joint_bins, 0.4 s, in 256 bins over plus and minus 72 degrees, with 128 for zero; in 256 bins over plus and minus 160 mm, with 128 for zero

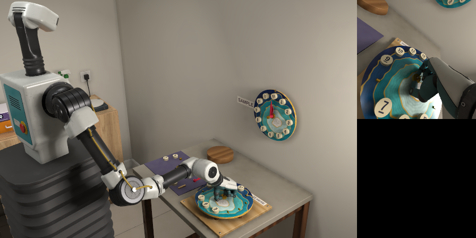R joints 4 33 84 25 -52 14, 467 -467 840, 2 1 -100, 97 -25 2, 8, tips 20 31 106, 18 63 107, 7 44 67, -10 40 59, -21 40 54. Torso joints 440. Base. Camera -478 -1153 1729, 65 64 -41, 69 -72 -4

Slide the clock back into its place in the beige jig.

141 138 111 187 116 41 0 128 128 128 128 127 128 128 128 126 128 129 126 128 129 127 128 128 128 128
